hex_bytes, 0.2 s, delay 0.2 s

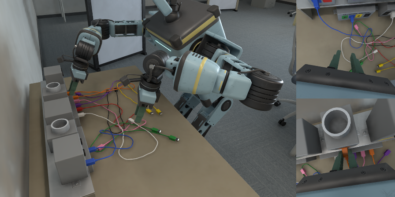R -360 544 931, -40 90 -17, -40 0 92, 16. L -37 484 657, -30 95 -2, -7 0 100, 32. Base. Camera 680, 0 53 85, 100 0 0

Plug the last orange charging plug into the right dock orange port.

7DC80D77C800800800B6284C9A187D798825925B62800800800
